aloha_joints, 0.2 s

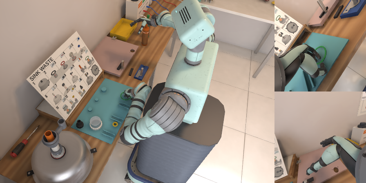R joints -17 59 28 127 74 -54 92, 421 -404 1057, 52 63 -57, 77 -64 0, 81, tips 13 -10 103, 18 89 104, 3 90 105. L joints 31 8 -74 99 23 -99 100, 314 -84 763, 0 0 -100, -97 26 0, 8, tips 14 -25 90, 15 -54 91, 5 -36 62. Torso joints 286. Base. Camera 30 681 1839, 19 -61 -77, -93 -37 6
[0.546, 0.139, -1.283, 1.720, 0.400, -1.735, 1.752, 0.10, 0.014, -0.025, 0.090, 0.015, -0.054, 0.091, 0.005, -0.036, 0.062, -0.302, 1.036, 0.480, 2.218, 1.286, -0.951, 1.611, 1.00, 0.013, -0.010, 0.103, 0.018, 0.089, 0.104, 0.003, 0.090, 0.105, 0.286, 0.000, 0.000, 0.000]

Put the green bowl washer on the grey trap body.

[0.546, 0.139, -1.284, 1.718, 0.400, -1.734, 1.752, 0.03, 0.014, -0.029, 0.090, 0.015, -0.050, 0.091, 0.005, -0.037, 0.063, -0.302, 1.036, 0.481, 2.218, 1.287, -0.951, 1.612, 1.00, 0.013, -0.010, 0.103, 0.018, 0.089, 0.104, 0.003, 0.090, 0.105, 0.286, 0.000, 0.000, 0.000]
